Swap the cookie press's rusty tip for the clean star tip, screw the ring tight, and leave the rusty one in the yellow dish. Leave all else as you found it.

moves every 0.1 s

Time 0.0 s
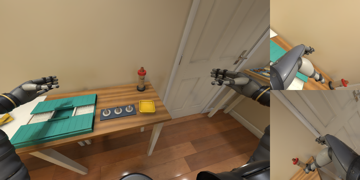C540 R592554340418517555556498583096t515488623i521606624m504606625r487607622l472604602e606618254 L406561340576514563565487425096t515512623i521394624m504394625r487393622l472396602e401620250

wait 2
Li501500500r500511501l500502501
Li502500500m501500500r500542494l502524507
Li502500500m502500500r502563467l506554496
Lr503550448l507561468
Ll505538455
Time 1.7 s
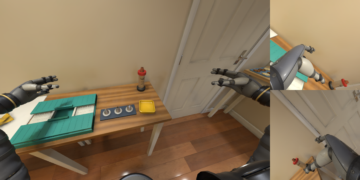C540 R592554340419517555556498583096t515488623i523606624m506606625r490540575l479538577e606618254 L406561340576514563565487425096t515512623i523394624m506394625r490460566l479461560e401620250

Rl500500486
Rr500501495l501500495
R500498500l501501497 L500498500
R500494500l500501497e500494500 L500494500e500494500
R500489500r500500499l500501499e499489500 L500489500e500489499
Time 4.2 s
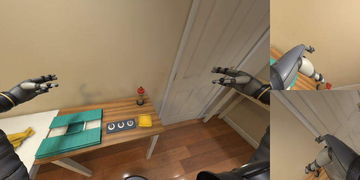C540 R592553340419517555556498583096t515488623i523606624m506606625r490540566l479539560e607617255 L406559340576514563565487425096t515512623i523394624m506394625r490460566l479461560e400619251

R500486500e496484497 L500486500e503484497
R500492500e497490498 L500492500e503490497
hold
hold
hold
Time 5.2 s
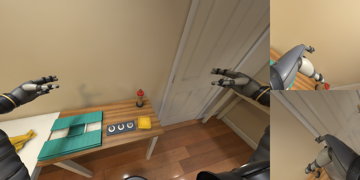C540 R592554341418517555556498583096t515488623i523606624m506606625r490540566l479539560e606618256 L406561340576514563565487425096t515512623i523394624m506394625r490460566l479461560e401620252

R501501504 L502501505 B529499452
B531499449
B527499456
B517499471
L500497493
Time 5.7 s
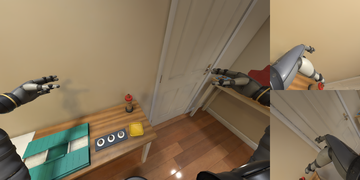C540 R593555340418517555556498583096t515488623i523606624m506606625r490540566l479539560e606617252 L406561340576515563565486425096t515512623i523394624m506394625r490460566l479461560e401620249

R499497493 L498497491
R498497495
hold
hold
hold
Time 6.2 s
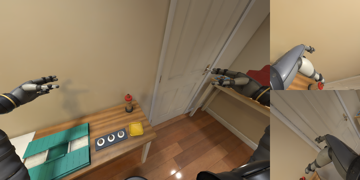C540 R592554340419517555556498583096t515488623i523606624m506606625r490540566l479539560e606618254 L406561340576514563565487425096t515512623i523394624m506394625r490460566l479461560e401620250

hold
hold
R499499498
hold
R499501502t500503501i500494501m500497500 L501500501500501501500t500497501i500506501m500503500
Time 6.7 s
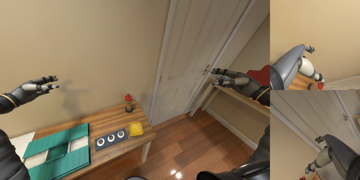C540 R592554340419517555556498583096t515488623i523606624m506606625r490540566l479539560e606618255 L406561340576514563565487425096t515512623i523394624m506394625r490460566l479461560e401620251

R493507503t500511501i500485501m500488500 L507499497499506509500t500489501i500508501m500512500
R483514504499501499500t500512501i501486501m500488500 L514498491499512518500t500488501i501507501m500512500
R472523507498502497500t500512500i501496500m500488500 L520501484500520528500t500494500i501505500m500505500
R465528510498502496500t500504500i500497500m500495500 L525505478501527536500t500499500i500502500
R461532512498502497500i499500500m500499500 L524509473504532540500t500493501i500504500m500504500r500500499l500500499e473477494
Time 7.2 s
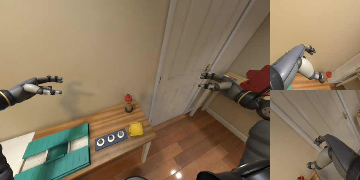C540 R584562343420520557557498582075t515502624i524592626m506592625r490540566l479539560e600622252 L413562335580539546548505412082t515501624i524404626m506405625r490460566l479461560e390612248

R460534513497502497500t500508501i500495500m500497500r500500499l500500499 L523511471507535540500t500498500i500502500m500503500e479480497
R461534512497502497500t500503500i500499500m500498500r500499500 L527512477510540535500t500493500i500503500m500503500e486482506
R461534512498502496500t500508500i500497500m500496500r500500499 L533513485511544530500t500502500i500501500m500499500e493484518
R461534513498502496500t500498500i500501500m501500500r499500500 L538514493512547525500i500499500r500500501e502486531
R460534513497502497500t500497500r499500500 L542513499512549521500t500504500i500499500e510487541
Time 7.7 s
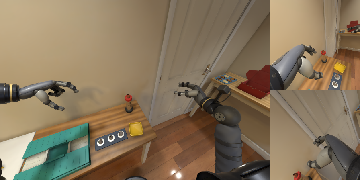C540 R563580350424527558560497580065t515508625i524588626m506589625r490540566l479539559e586630249 L427570322556582507469529410075t515497625i524408625m506407625r490460566l479461559e384603255

R461534513497503497500m500501500r500500501l500500501 L544511503514550517500e512483544
R461534513497503496500e469510497 L544510505515551514500e509476540
R461533512497502496500e485504496 L543510505515551511500e508471538
R461533511497502496500e491502497 L544510505515551509500e510467539
R462535512498502497500e492502500 L547511506516552505500e517466541
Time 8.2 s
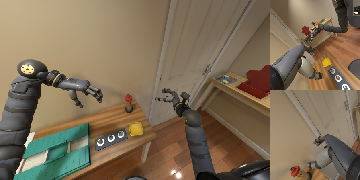C540 R540600358429536560564498577070t515504625i524589626m506589625r490540567l478539560e573634247 L451578323525596490403525492078t515500625i524407626m506406625r490460566l479461559e390590277

R461535513498502497500e494502505 L549512509515552503500e523462542
R461534513497502496500e496501510 L549517510513552501500e529460541
R461533512497502496500e496500515 L547523510512552500500e537458540
R461534512497502496500e496500518 L540530511509550500500e542462535
R461533512498502497500e495500521 L529535513507547501500e546465530
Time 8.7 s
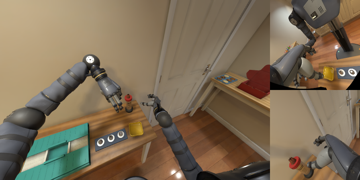C540 R518619365433543561566497575070t515504625i524589626m506589625r490540567l479539560e570635253 L475588328515599493440514578078t515500625i524407626m506406625r490460566l479461559e407569298

R462532511498502497500e494499523 L513538518505541503500e544470523
R464531511498502497500e490499522 L496538524504535504500e541474517
R470525509498502497500e490498520 L478532530504529505500e534475511
R478518506498501498500e494498517 L466525535506524506500e529474508
R489509503e499498511 L466515532506517505500e521478504
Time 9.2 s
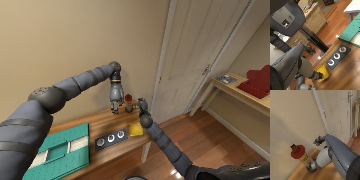C540 R502633370437548562569496572070t515504625i524589626m506589625r490540567l479539560e565634264 L472605339504600494492506599078t515500625i524407626m506406625r490460566l479461559e428554306

Re501499504 L473507524505511503500e513486502
R500499499500500500500 L485502513503506501500
hold
hold
hold
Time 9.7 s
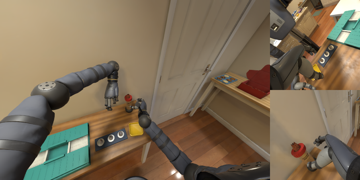C540 R501634370438548562569496572070t515504625i524589626m506589625r490540567l479539560e565634265 L463608349500600499506501600078t515500625i524407626m506406625r490460566l479461559e432551307

R494505506t500502500i500498500m500497500e500498510
R487511512t500503500i500496500m500496500e498496518
R480517517e491495522
R476519519t500499500i500501500m500499500e489493526
R476518519t500508500i500497500m500496500r500500498l500500499e491491530
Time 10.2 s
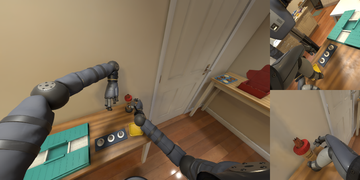C540 R493641377438548562569496572065t515506625i524586626m506586625r490540567l479539560e562632274 L463608349500600499506501600078t515500625i524407626m506406625r490460566l479461559e432551307

R480516517t500501500r500500499e489492525
R485513514t500509500i500489500m500489500e487495515
R489509509t500510500i500489500m500488500r500500501l501500500e488497509
R494504505i500488500m500488500
Rt500510500i500487500m500488500
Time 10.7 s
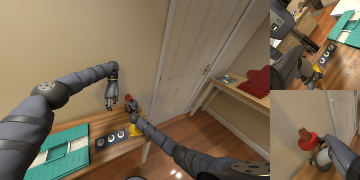C540 R485647383438548562569496572040t515518625i524574626m506573626r490540566l479539559e557629282 L463608349500600499506501600078t515500625i524407626m506406625r490460566l479461559e432551307

Rt500510500i500487500m500501500
Rt500502499i500495499m500497498
Rt501517495i499494497m500489495r500500498l500500499
Rt503533489i498487495m499481493r500500497l500500497
R499500500t504540483i497483493m499478491r500500497
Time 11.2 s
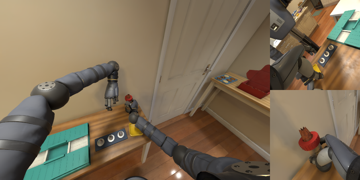C540 R485647383438548561569497572030t516522624i524565625m507570625r490540565l479539559e557629282 L463608349500600499506501600078t515500625i524407626m506406625r490460566l479461559e432551307

R498500502t503538485r500500497l501500497
R498499502t503537485i498483495m499477491r500500497
R498499502r500501497l501501498
Ri498484495m498479491l500500498
Rt502537484r500501497l500500498
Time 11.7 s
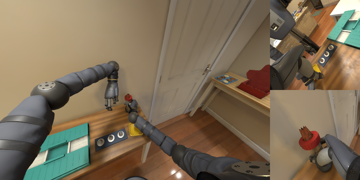C540 R484647384438549562569496572025t517525623i523562624m507567625r490542559l479540554e556629282 L463608349500600499506501600078t515500625i524407626m506406625r490460566l479461559e432551306

hold
Rr500501498l500501498
hold
hold
Rt501536485r500499498l500501499
R499498499
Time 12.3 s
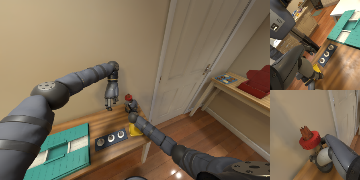C540 R484647384438548562569496572024t517526623i522562624m506567625r490544557l478541551e556629282 L463608349500600499506501600078t515500625i524407626m506406625r490460566l479461559e432551307

R497494495500499500500
R493489489500498500500
R487490479500496500500
R481494469500494500500
R478498464500492500500t500536485i499486495l500501500e503505487
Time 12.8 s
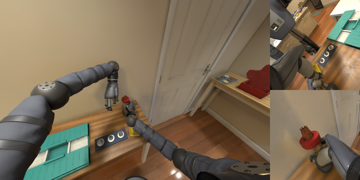C540 R478644374434548557564496577024t517526623i522562624m505567625r490544556l478541551e556631279 L463608349500600499506501600078t515500625i524407626m506406625r490460566l479461559e432551306

R478498464500492500500e503504488
R478499464500492500500e502504488
R477499464500492500500e500505487
R478499464500492500500e499504488
R479499466500493500500e499504488
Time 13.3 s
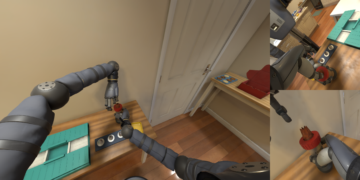C540 R465644355426548547552496585024t517526623i523562624m505567625r490544556l478542551e557633272 L463608348500600499506501600078t515500625i524407626m506406625r490460566l479461559e432551306

R483501472500494500500t499536486m500480491
R487503480500495500500
R493507489
R498508495 L500500500
R500505498
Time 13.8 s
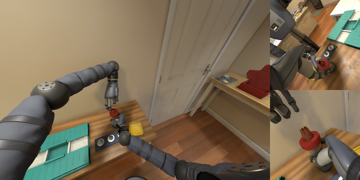C540 R460647347424548543547496588024t516526623i523562624m507567625r490544556l478542551e556634268 L463608349500600499506501600078t515500625i524407626m506406625r490460566l479461559e432551306

R500501499
R500500499499499499500
hold
R501499500500500500500t500536485i499488496
hold
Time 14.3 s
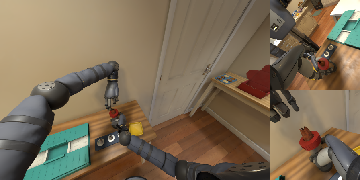C540 R460647347424549542546496588024t516526623i523562624m507567625r490544556l478542551e556634268 L463608349500600499506501600078t515500625i524407626m506406625r490460566l479461559e432551307

hold
L501508496
L502517493t500498500i500504500m500504500
L503525492t500497500
L503529493
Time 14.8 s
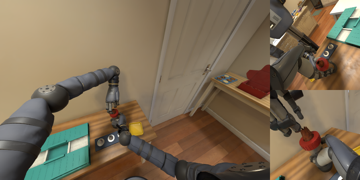C540 R461647347424549542547496588023t516526623i524561624m507567625r490544556l478542551e556634268 L464616346500600499506501600073t515498625i524410625m506410625r490460566l479461559e430554306

L502531495e501512500
L500530498t500489500i500506500m500506499r500499498l500500499e503512499
L500524499501500500500t500495500i500507500m501507500r500499500l500500501
L501518499i500504500l500500501
L501510499t500498500i500505500m500505501r500500501
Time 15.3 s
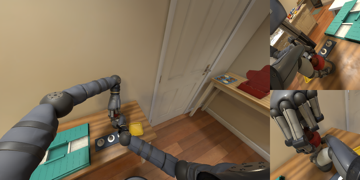C540 R460648347423548542547496588023t516526623i524561624m507567625r490544556l478542551e556634268 L464630345500600500506500600060t515491625i524416626m507417625r490459566l479461560e431562306

Li500505500m500505500
Li500505500m500502500
Lt500501500i500501500
Ri498489497m498479490 Lt501484498i499508499m500508498r500500498l500500498
Lt502467493i499516497m499516495r500500497l501500497
Lt503458488i498521496m499521494
Li498521496r500500497l501499497
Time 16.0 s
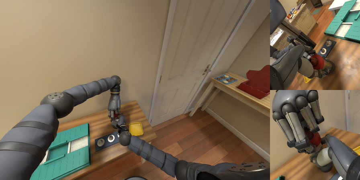C540 R460648347423548542547496588024t516526623i524562624m506567625r490544556l478542551e556634268 L464630345500600500506500600052t516487625i524421625m506420625r490460564l479461557e431562306

Lt503458487i498524495m500524493r500500497
Ll500500498
Lr500500497l500500498
hold
Lt503457487m499522494r500500497l500499498
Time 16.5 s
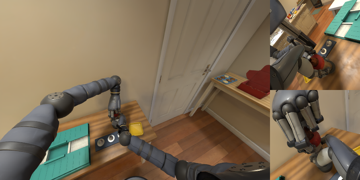C540 R461648347424548542547496588024t516526623i524562624m506567625r490544556l478542551e556634268 L464630345500600500506500600051t516488625i525422625m507421625r491460559l479460554e431562306

hold
L500499500500497500500
L500499500500493500500r499499498l500499498
L500499500500483500500
L500499500500470500500
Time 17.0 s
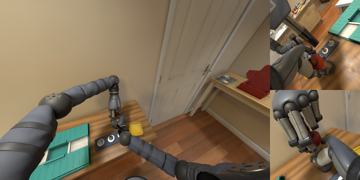C540 R461648347423548542546497589023t516526623i524562624m506567625r490544556l478542551e556634268 L464630345500600500488500599051t511487624i525422625m508420625r490459556l478459551e429563306

L500499500500457500500t508457487i496522495m498524493r500498499e466500491
L500500500501449500500
L500500500501445500500t511457487
L500499500500443500500e445498475
L500499500500443500500
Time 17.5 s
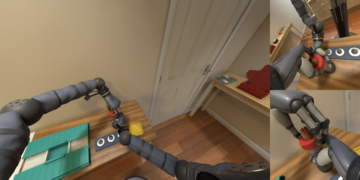C540 R460647347423549542546496589024t516526623i524562624m506567625r490544556l478542551e557634268 L465629345499600499412500548051t518488625i523422625m506422625r490457556l478459551e407563298

L500500500501443500500e452488471
L500499500501446499500t502456486m500521493
L500499500501452499500e474475482
L500500500501458500500e488462490
L500500500500467500500t500456486
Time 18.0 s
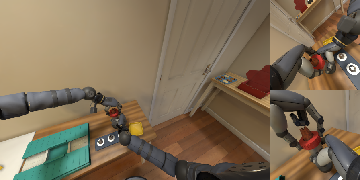C540 R461647347424549542546496588024t516526623i524562624m506567625r490544556l478542551e557634268 L465629346499600500407499463051t518488625i523422625m506422625r490457556l478459551e390551288

L500499500500477499500
L500499500500483500500
L500500500500484500500
L500500500500484500500
L500500500500484500500
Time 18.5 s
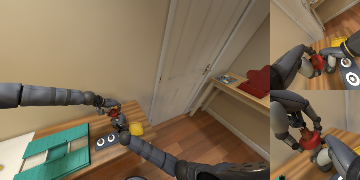C540 R460647347424549542547496588024t516526623i524562624m506567625r490544556l478542551e556634268 L465629345500600500424500435051t516488625i524422625m506421625r490457556l478459551e395535289

L500500500500484500500e518475505
L501500499499480500500
L500500500500473500500
L498500501501468500500
L498499501501463500500
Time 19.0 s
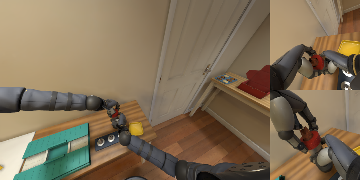C540 R461647347424549542547496588024t515526623i524561624m506567625r490544556l478542551e557634268 L465629345500600500460499408051t515488625i524422625m506421625r490457556l478459551e394539289

L500499501500455500500e508520510
L501499501500447500500
L500499501501444500500e533512523
L499499500501443501500
L499499500500443501500t502456487m500522493e540513522
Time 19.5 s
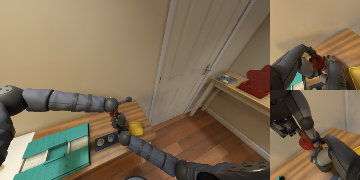C540 R460647347424549542547496588024t515526623i524561624m506567625r490544556l478542551e556634268 L464629346500600500553500415051t515488625i524422625m506421625r490457556l478459551e405548298

L499499500500444500500
L499499499500444501500e538512515
L499499499500444501500e537511513
L500499499500447501500
L500499499500454500500t502470494i499514497m500515496
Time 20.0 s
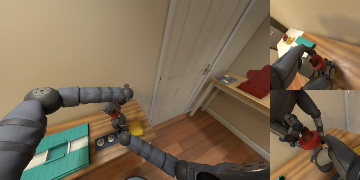C540 R460647347424549542547496588023t515526623i524561624m506567625r490544556l478542551e556634268 L464629345500600500600500499051t514488625i524422625m506421625r490457556l478459551e424556305

L500499499500466500500t501493500i500503500m500504500e517509504
Rm499479489 L500499499500481500500t500501500i500499500m500499500e512497503
L500499499500499500500t500502500i499498500m500498500e504488501
L501500499500517500500t500502500i499496500m500497500
L501500499500533500500t500505499i500495500m500495500r500500501l500500501
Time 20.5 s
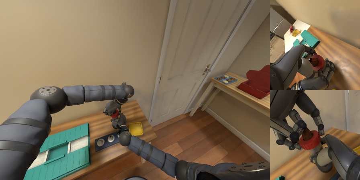C540 R460648347423548543547496588024t516526623i524561624m506567625r490544556l478542551e556634267 L464629345500600500600500507059t514492625i524418625m507418626r490457556l478459551e428555306

L500500499500545500500t501507499i500490500m500491500r500500503l500501503
L499499500500552500500t501504500i500493500m500495500r500501503l501503504
L499499500500555500500t501500501i500498500m500499500r500502506l501502505
L500499500500555499500i500502500r500501504l500501503
L500500499500555499500t500498500r500500504l500500502e461484482
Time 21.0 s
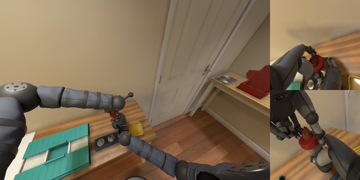C540 R460648347423548542547496588024t515526623i524561624m506567625r490544556l478542551e556634268 L464629346500600500569500428068t515495625i524412626m507412626r490459562l479461556e413548301

L500500499500556500500r500500502l500500502
L500500499500556500500r500500502e462487477
L499500500500556499500t500499500r500500502l501500502
L499499500500553499500e475487480
L499499500500546499500r500501501
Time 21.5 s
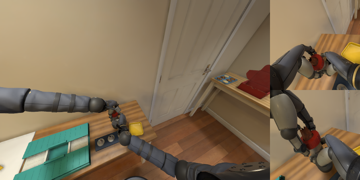C540 R461647347424549542547496588024t515526623i524561624m506567625r490544556l478542551e557634268 L464629345499600499467499406066t515494625i524413626m507413626r490459565l479461559e396540291

L500500500500539499500r500501501l500500501e505473496
L501500500500534499500
L502499501500524499500e532463508
L500497504501513499500e525475506
L499499503501509500500e505496502
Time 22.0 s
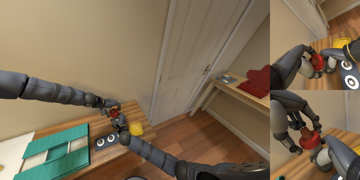C540 R460647347423548542547496588024t516526623i524561624m506567625r490544556l478542551e556634268 L464628345500600500430500429066t515494625i524413626m507413626r490460566l479461560e404524291

L499500501501509500500e487514498
L500501499500510500500e477525495
L500500498500510500500
L500499499500509500500
L500499500500509500500
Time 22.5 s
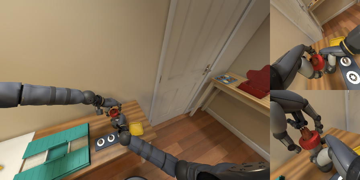C540 R461647347424549542547496588024t516526623i524561624m506567625r490544556l478542551e557634268 L464628346500600500418500443066t515494625i524413626m507413626r490460566l479461560e396535289

Rt499536485m500478488 L501500500500510500500
L500500499500510500500
L500500499500509500500
Rm495480490 L500500500500513500500
L500500500500525500500
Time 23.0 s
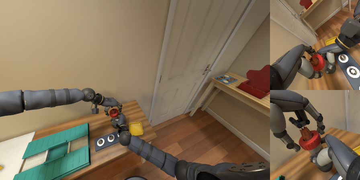C540 R460647347424549542547496588023t515526623i524561624m508566625r490544556l478542551e556634268 L464629346499600500407500463066t515494625i524413626m507413626r490460566l479461560e391546288

L500500500500536500500e505532506
L500500500500544500500
Rm499479488 L501500500500551500500e530523522
L501500500500555500500
L501500500500556500500e548509527
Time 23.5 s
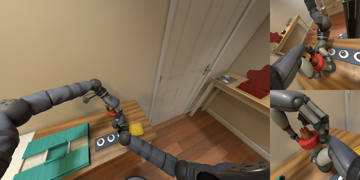C540 R461646347424548543547496588023t515525623i524561624m507566625r490544555l478542551e556634268 L464628346501600500412500548066t515494625i524413626m507413626r490460566l479461560e401560295

L501500499500556501500
L500500499500556501500e555501523
L500500499500554501500t500496500i500504500m500505500
L500499500500548501500
L499499500500537502500t500496500i500504500m500505500e531494507
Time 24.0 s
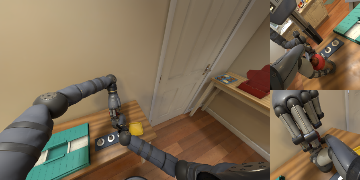C540 R460647347423548543547496588023t515525623i524561624m507566625r490544555l478542551e556634268 L464628345502600499487501599059t515491625i524416626m507417626r490460566l479461560e426562305

L499500500501524502500t500496500i500505500m500506500
L499499501501513501500t500501500i500505500m500506500
L499500500i500505500m500501500
Lt500485498i499506499m500507498r500500499l500500499
Lt502468494i499514498m499515495r500500497l501500497
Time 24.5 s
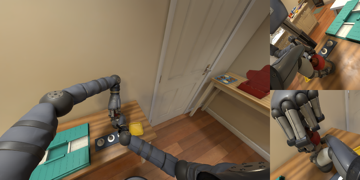C540 R460647348424549542547496588023t515525623i524562624m507566625r490544555l478542551e556634268 L464629345500600500503500600054t515489624i524420625m506420626r490460566l479461559e431561306

Lt503456488i498521496m499521493
L500500500500498500500t503459488r500500497l501499497
L500499500500493500500t504457487i498524495m500523493r500500497l501500497
L500499500500483500500r500500497
L500500500500470500500r500500497l500500498
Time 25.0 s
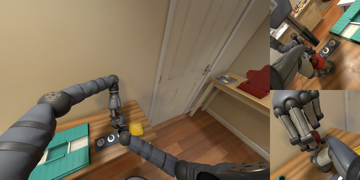C540 R460647347423549542547496588023t515525623i524562624m507566625r490544555l478542551e556634268 L464629345500600500486500599052t515487624i524420625m506421625r491460561l480461555e429561306

L499500500500458500500e466500491
L499500500500449500500r500499497l500499498
L499500500500445500500
L499499500500443500500e445496476
L500500501501443500500r499499498l500499499
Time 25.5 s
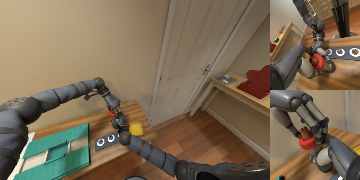C540 R460647347424549542546496588023t515525623i524562624m507566625r490544555l478542551e556634268 L464629346499600499411499546051t515487624i524420625m507421625r491459558l479460552e407561298

L500500501501443500500e454487473
Re500501501 L500499500501446499500e463480475
L499500500501452499500r500498499l500499499
L500500501501458499500e488466489
L500500500500468499500
